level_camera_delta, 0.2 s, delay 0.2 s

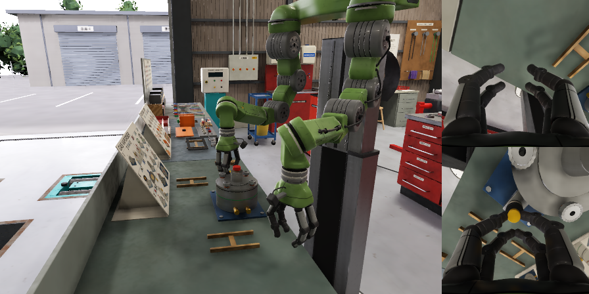R 22 422 1121, 1 100 0, -61 0 -79, 15, tips 18 -17 146, 18 14 146, -18 4 147, -18 -7 146. L 170 419 658, 0 100 1, -65 0 76, 37, tips 19 27 146, 18 -26 147, -18 -26 147, -18 27 146. Base. Camera 519, 0 28 96, 100 1 0

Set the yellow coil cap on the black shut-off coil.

R500505500500500500485t500513495i500482492m500480489r500520490 L500500500500500500501t500500500i500499500m500500500r500500500 B500500500
